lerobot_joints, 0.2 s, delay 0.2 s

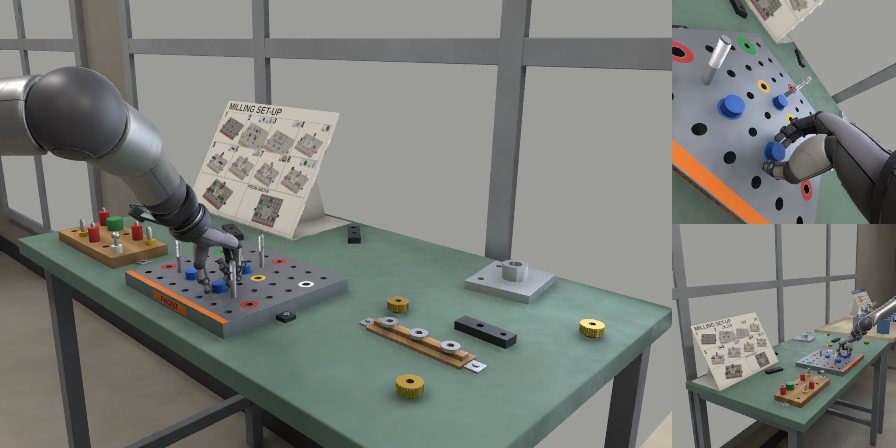R joints 123 76 30 115 44 45 -104, 474 -311 38, 0 0 -100, 97 -25 0, 28, tips 12 19 104, 20 59 105, 5 59 106, -8 34 55. Torso joints 755. Base. Camera -260 -967 421, 83 49 -28, 51 -86 0
{"j1.pos": 123.3, "j2.pos": 76.1, "j3.pos": 30.4, "j4.pos": 115.1, "j5.pos": 43.8, "j6.pos": 44.7, "j7.pos": -103.6, "grip.pos": 34, "thumb_x.pos": 12.4, "thumb_y.pos": 19.0, "thumb_z.pos": 104.5, "index_x.pos": 19.8, "index_y.pos": 59.0, "index_z.pos": 105.1, "middle_x.pos": 5.1, "middle_y.pos": 59.4, "middle_z.pos": 105.5, "ring_x.pos": -8.2, "ring_y.pos": 33.5, "ring_z.pos": 55.1, "t1.pos": 755.3, "forward.pos": 0.0, "left.pos": 0.0, "turn_left.pos": 0.0}

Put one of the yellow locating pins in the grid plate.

{"j1.pos": 130.2, "j2.pos": 74.3, "j3.pos": 32.7, "j4.pos": 118.2, "j5.pos": 52.5, "j6.pos": 51.5, "j7.pos": -107.3, "grip.pos": 34, "thumb_x.pos": 11.7, "thumb_y.pos": 18.6, "thumb_z.pos": 104.5, "index_x.pos": 19.8, "index_y.pos": 58.4, "index_z.pos": 105.0, "middle_x.pos": 5.0, "middle_y.pos": 59.5, "middle_z.pos": 105.5, "ring_x.pos": -8.2, "ring_y.pos": 33.6, "ring_z.pos": 55.6, "t1.pos": 755.3, "forward.pos": 0.0, "left.pos": -0.1, "turn_left.pos": 0.0}
